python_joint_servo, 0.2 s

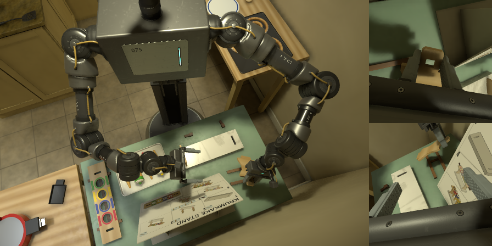R joints 47 14 -55 98 -56 -14 -127, 473 114 239, 3 86 -50, 100 -4 0, 110. L joints 59 59 -79 99 -49 -13 -71, 541 341 131, 34 -31 -89, -21 -94 25, 33. Torso joints 924. Base. Camera 642 73 1149, -37 0 -93, 8 100 -3
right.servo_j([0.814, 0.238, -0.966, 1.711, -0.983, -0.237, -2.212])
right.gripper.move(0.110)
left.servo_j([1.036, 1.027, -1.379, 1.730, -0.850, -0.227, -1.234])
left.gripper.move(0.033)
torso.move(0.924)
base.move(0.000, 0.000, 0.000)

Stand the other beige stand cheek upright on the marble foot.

right.servo_j([0.814, 0.238, -0.966, 1.712, -0.983, -0.238, -2.211])
left.servo_j([0.955, 1.138, -1.354, 1.827, -0.664, -0.159, -1.393])
left.gripper.move(0.000)
